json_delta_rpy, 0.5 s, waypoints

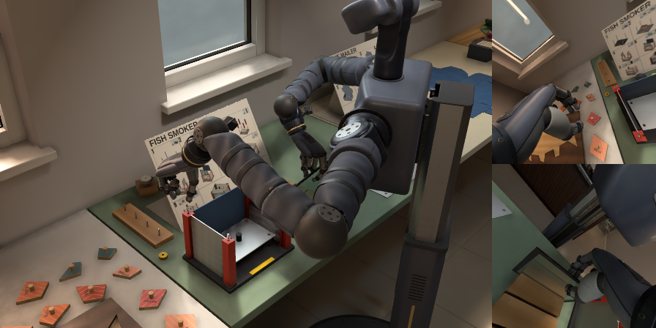R 242 -72 153, 1 18 -98, -95 32 5, 19, tips 15 30 124, 24 63 125, 6 64 125, -10 40 67, -22 39 60. L 441 379 331, 0 -1 -100, -98 18 0, 22, tips 15 -28 124, 24 -66 125, 7 -66 125, -10 -40 66, -22 -39 60. Base. Camera -74 1307 1062, 30 -79 -53, -94 -35 -1

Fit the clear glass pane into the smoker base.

{"right": {"position": {"x": 0.1, "y": -0.1, "z": 0.4}, "rotation": {"roll": 0.0, "pitch": -0.1, "yaw": 0.0}, "grip": 0.07, "thumb": {"thumb_x": 0.1, "thumb_y": 6.5, "thumb_z": 0.1}, "index": {"index_x": 0.1, "index_y": -8.5, "index_z": 0.1}, "middle": {"middle_x": 0.0, "middle_y": -6.8, "middle_z": 0.1}, "ring": {"ring_x": 0.0, "ring_y": 0.1, "ring_z": 0.2}, "little": {"little_x": 0.5, "little_y": 0.1, "little_z": -0.8}}, "left": {"position": {"x": 0.1, "y": -0.2, "z": 0.0}, "index": {"index_x": -0.1, "index_y": 0.7, "index_z": 0.0}, "middle": {"middle_x": 0.0, "middle_y": -0.1, "middle_z": 0.0}, "ring": {"ring_x": 0.0, "ring_y": -0.1, "ring_z": 0.1}, "little": {"little_x": 0.2, "little_y": 0.0, "little_z": 0.0}}, "base": {"forward": 0.1, "left": 0.0, "turn_left": 0.0}}
